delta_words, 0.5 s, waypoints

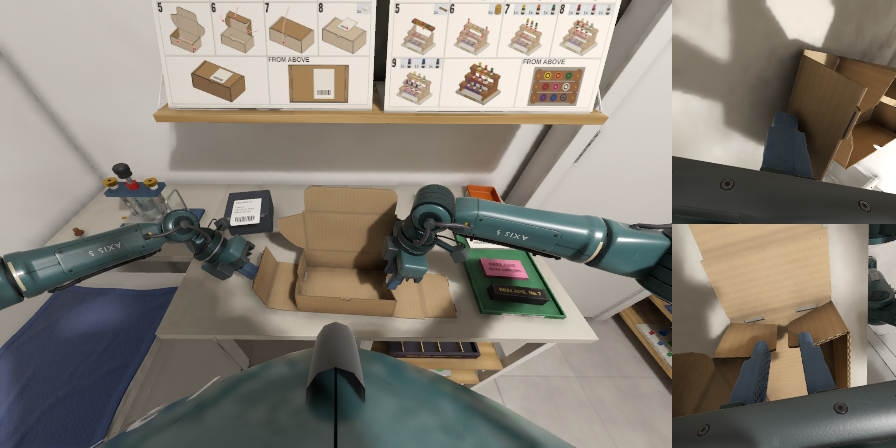R 122 475 300, -15 99 2, -6 1 -100, 29. L -173 511 319, 61 79 -5, 79 -61 -4, 0. Base. Head 0 46. Camera 545, 0 72 70, 100 0 0

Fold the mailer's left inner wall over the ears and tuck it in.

R right 3 down 16 tipright 1 open 1 L right 23 up 28 tipaway 0 open 1 B500500500 E500500
